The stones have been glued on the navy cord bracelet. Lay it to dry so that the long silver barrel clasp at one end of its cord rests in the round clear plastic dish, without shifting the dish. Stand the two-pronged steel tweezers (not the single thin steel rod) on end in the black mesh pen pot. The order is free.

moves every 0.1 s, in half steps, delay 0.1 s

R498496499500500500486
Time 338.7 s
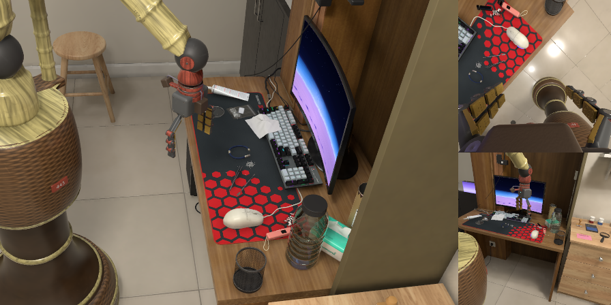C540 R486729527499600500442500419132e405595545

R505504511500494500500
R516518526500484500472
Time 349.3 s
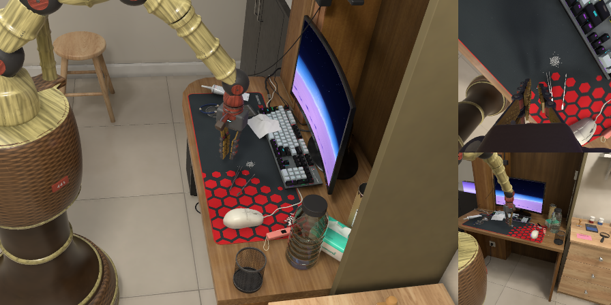C540 R518779575500600501590501457016e445633566

R511516405498484499500
R508510435498490499500
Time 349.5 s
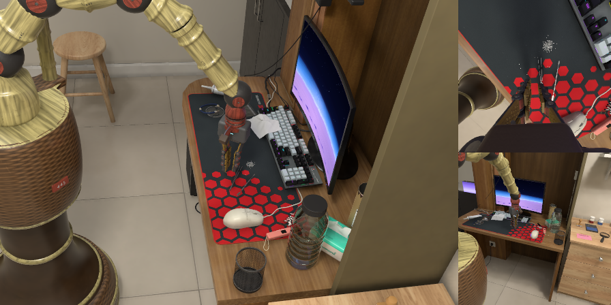C540 R519781562500600501593501464016e447635559

R503504468
R499500490
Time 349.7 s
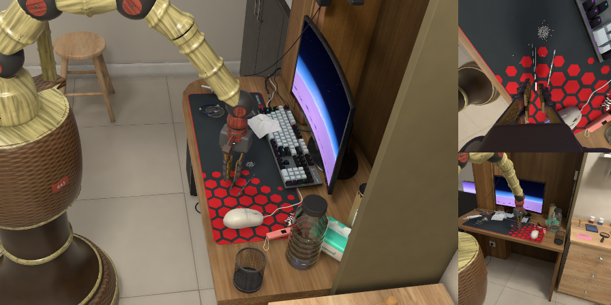C540 R521783554500600501595501468016e448637555

hold
hold
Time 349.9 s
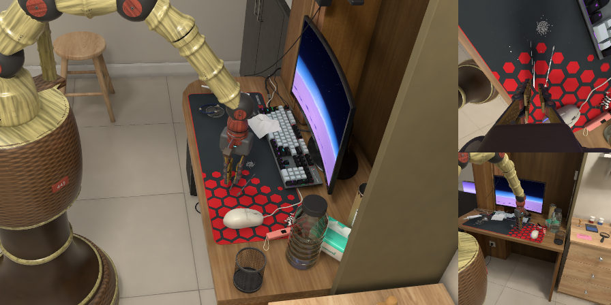C540 R521783553500600500595500469016e448637554

hold
R498514501
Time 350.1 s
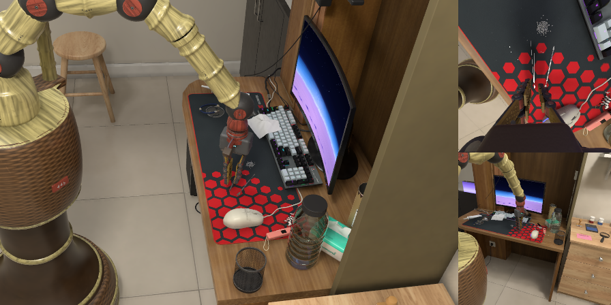C540 R521783553500600500595500469016e448637554

R496530501
R494536502
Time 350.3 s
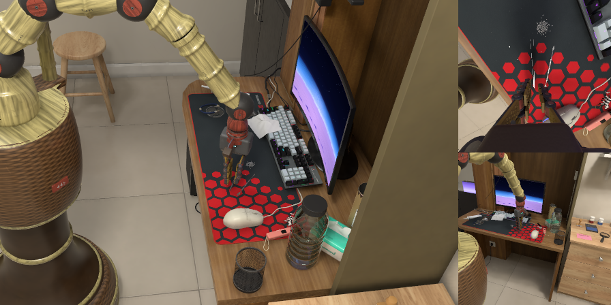C540 R521784553500600500595500468016e448638554

R498524501500500500484
R498514501
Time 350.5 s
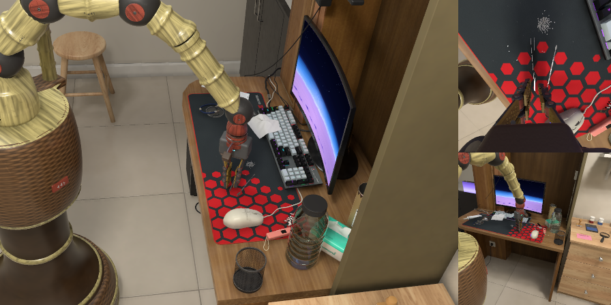C540 R520789553500600500595500468016e449641555

R498510501
R496506499
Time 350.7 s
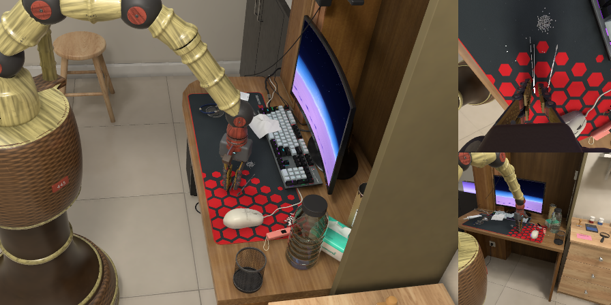C540 R521791553499600500595500468016e450642555

hold
hold
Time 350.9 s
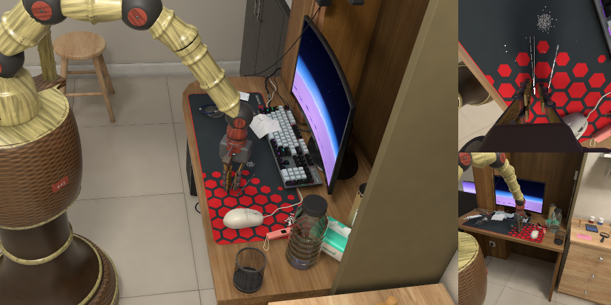C540 R521792554499600500595500468016e451643555

R498498501
hold
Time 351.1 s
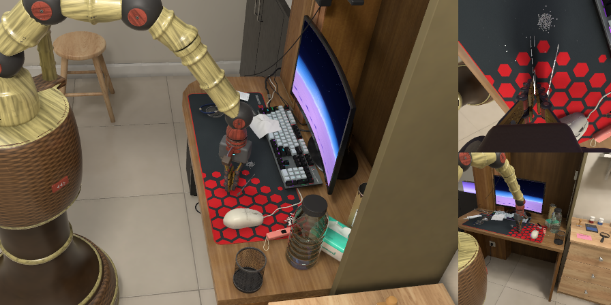C540 R520792553499600500595500468002e451643555

hold
hold
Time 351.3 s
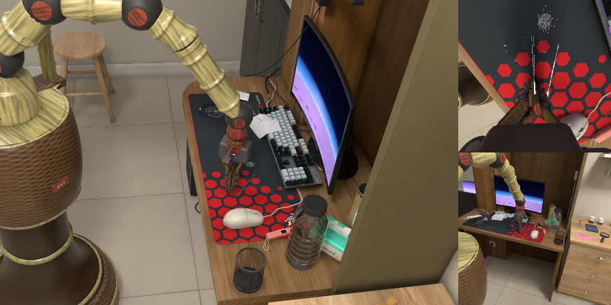C540 R521792554500600500595500468002e451643555

hold
R498474499
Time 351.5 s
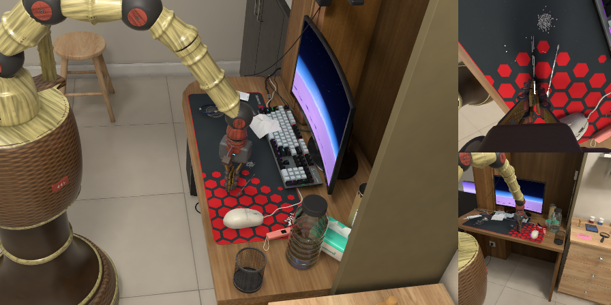C540 R521792554500600500595500468001e451643555

R498454499
R499442498
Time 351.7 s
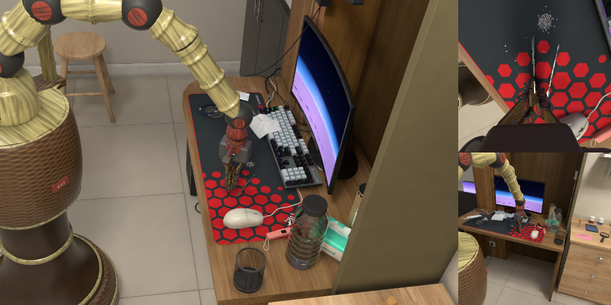C540 R520791554499600500595501468001e450642555

R496452499
R498470501
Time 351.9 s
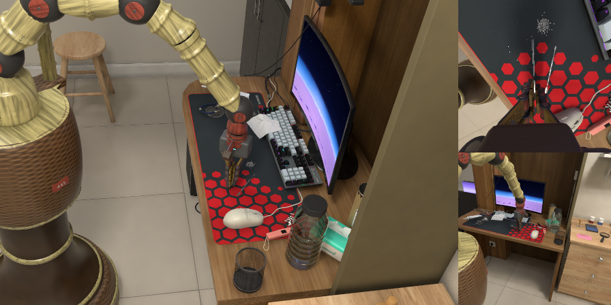C540 R521787553500600500595500468001e448638555

R498486501
hold
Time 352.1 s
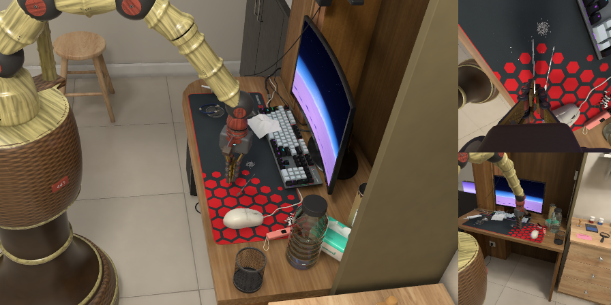C540 R520782553500600500595500468001e447636555

hold
hold
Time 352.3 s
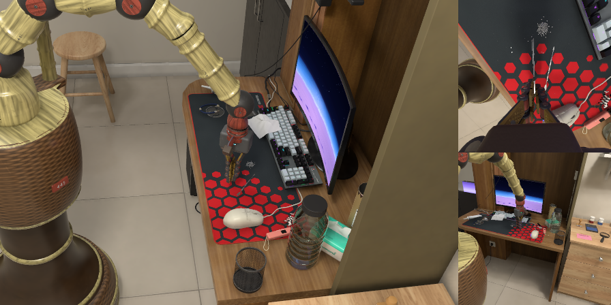C540 R521782554500600500595500468001e447636555

R498478480494500500500
R502460458484498503500
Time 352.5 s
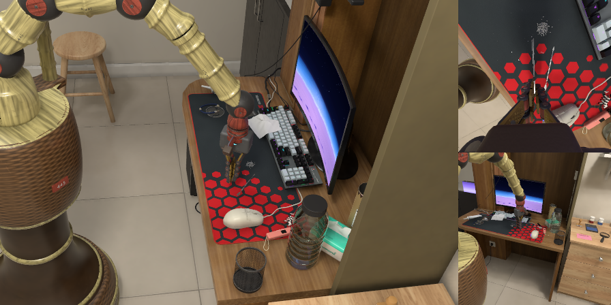C540 R521782554500600500595500468001e447636555

R507438431474494504500
R508426414466492506500
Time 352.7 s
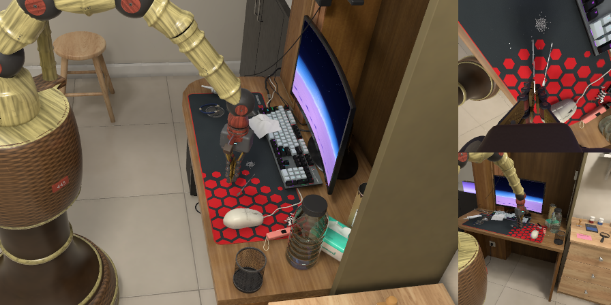C540 R521779550499600495595500469001e447634554

R510416401460492506500
R510416395456492507500
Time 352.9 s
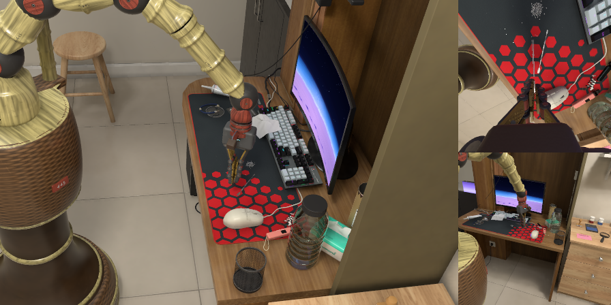C540 R522772541497599485596498472001e446632554

R510420388452490508500
R511426384450490507500
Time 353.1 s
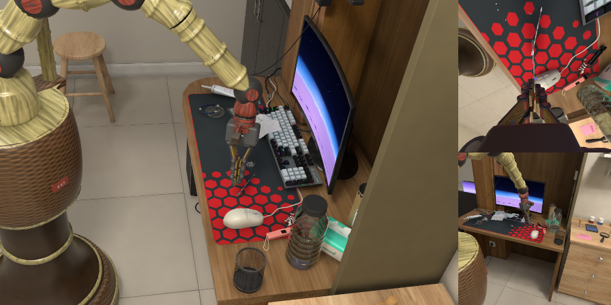C540 R523764531496596471597497475001e445629553

R512434380448490507500
R511440378448490507500
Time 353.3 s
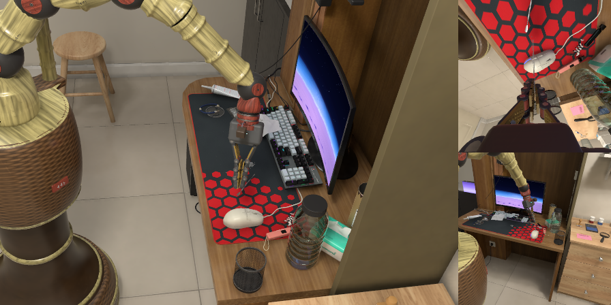C540 R524757519495589456598496479001e445629553

R511448376446490508500
R512452371446490508500
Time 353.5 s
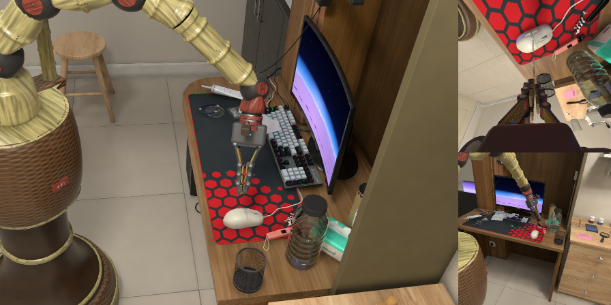C540 R525751507494580441598495483001e446630552

R511462369444488508500
R513468371444488508500
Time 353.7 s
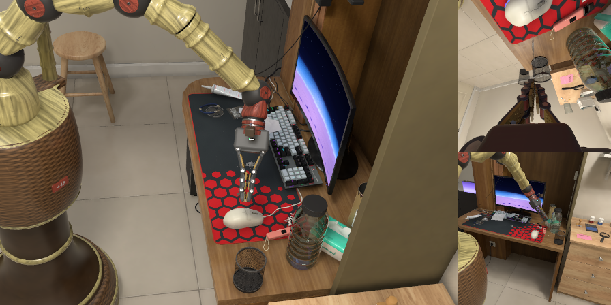C540 R527747494494569427599496487001e448634550

R513476375446488508500
R511480384450490507500
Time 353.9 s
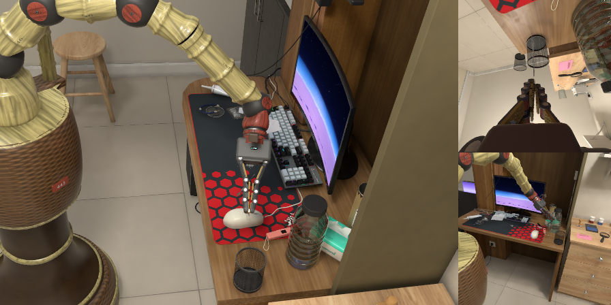C540 R528744481495554416600497492001e450639547

R508486408459490504500
R504490438470492503500
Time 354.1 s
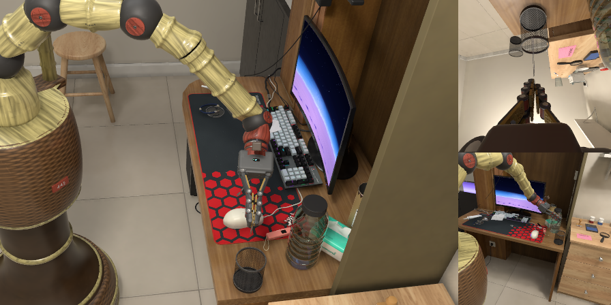C540 R530742469496539408600499496001e452646543

R501492468
R497494490
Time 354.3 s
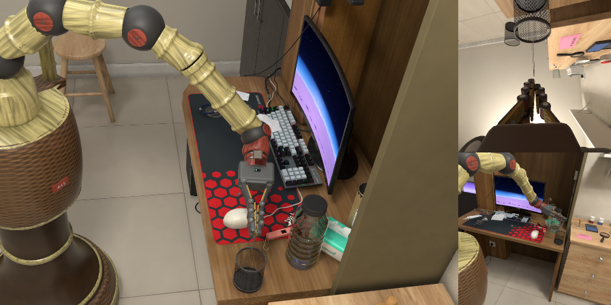C540 R531741462498529404600500498001e453650541

hold
hold
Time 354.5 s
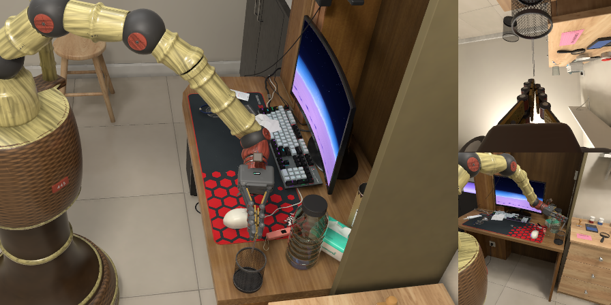C540 R531741461499527404600500499001e454651540

hold
hold
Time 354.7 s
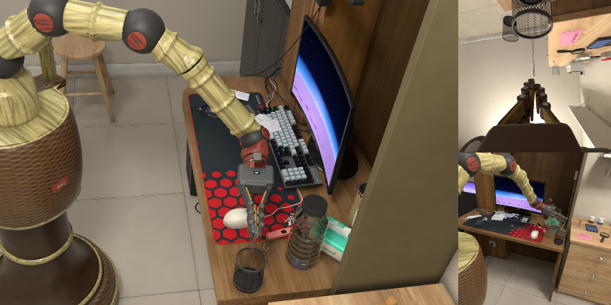C540 R531741461499527404600500499001e454651540

R499524496
R500552494498500501500
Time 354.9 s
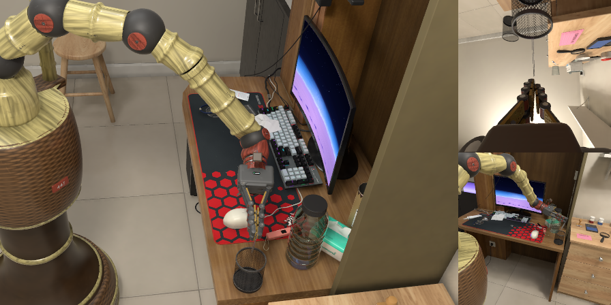C540 R531741461499527404600500499001e454651540

R500580494498500501500
R501586496
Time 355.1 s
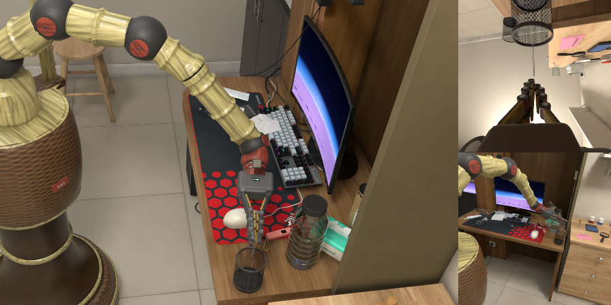C540 R531748460499526403600501499001e455656540

R498582499
R496570499
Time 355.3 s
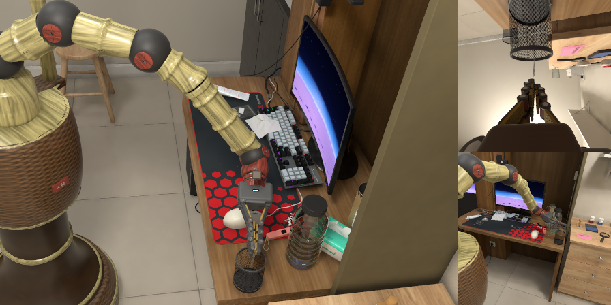C540 R532758460499526403600500499001e457664539

R496548501
R496532501
